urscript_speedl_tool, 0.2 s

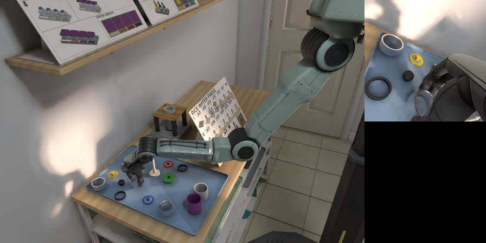R -248 829 876, 0 100 0, -59 0 80, 50, tips 20 21 148, 31 89 150, 8 91 150, -13 49 76. Base. Camera 877, -3 53 85, 100 6 0

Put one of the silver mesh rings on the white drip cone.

speedl(in_tool([0.000, 0.000, 0.000, 0.00, 0.00, 0.00]), a=5)
rq_move(177)
set_thumb([0.000, 0.000, 0.000])
set_index([0.000, 0.000, 0.000])
set_middle([0.000, 0.000, 0.000])
set_ring([0.000, 0.000, -0.005])
set_base([0.000, 0.000, 0.00])
